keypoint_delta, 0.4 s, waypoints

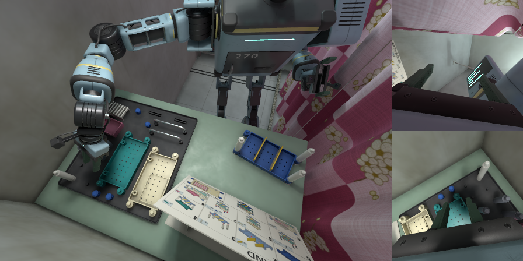R -378 598 186, -34 85 -41, -79 -2 62, 40. L 463 518 480, -25 -80 -54, 10 -58 81, 110. Base. Camera 741, -3 89 46, 100 3 0

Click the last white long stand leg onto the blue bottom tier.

R354517477489495494490493496
